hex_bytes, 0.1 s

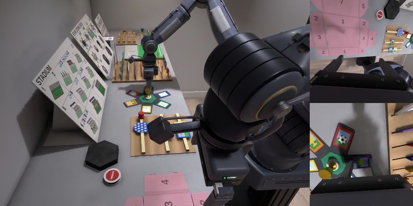R -23 552 947, 0 100 0, 4 0 100, 49. L 92 313 248, -1 97 26, -6 -26 96, 110. Base. Camera 567, 1 57 82, 100 -1 0

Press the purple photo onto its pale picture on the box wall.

8068028058008008006A0800800800800800800000800800800
